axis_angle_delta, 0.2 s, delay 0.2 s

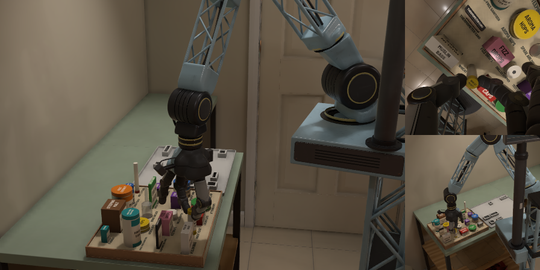R 372 452 99, 2 -1 -100, 86 -52 2, 17, tips 0 -22 175, 30 94 176, 0 18 177, -30 94 176. Camera -118 1474 717, 38 -86 -34, -91 -40 -1

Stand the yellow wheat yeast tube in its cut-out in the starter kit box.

position: 0.0 0.0 -0.7; gripper: 0.2; thumb: 0.0 0.7 -0.3; index: 0.0 0.0 0.0; middle: 0.0 -1.1 -0.4; ring: 0.0 0.0 0.0
